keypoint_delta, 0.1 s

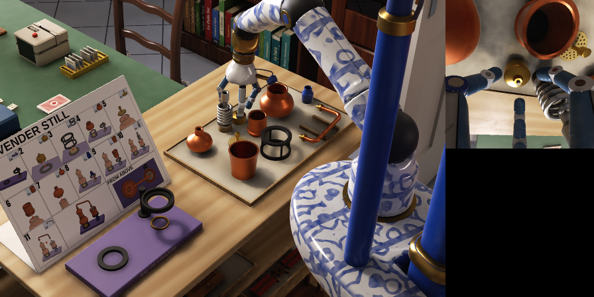R 40 1166 1622, -9 99 -9, -82 -12 -56, 55, tips 0 -36 146, 31 17 146, -31 17 146. Base. Camera 1221, 0 63 78, 100 0 0

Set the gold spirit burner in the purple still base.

R501519499503500504496499499t500499500i501501500m499501500 B500500500
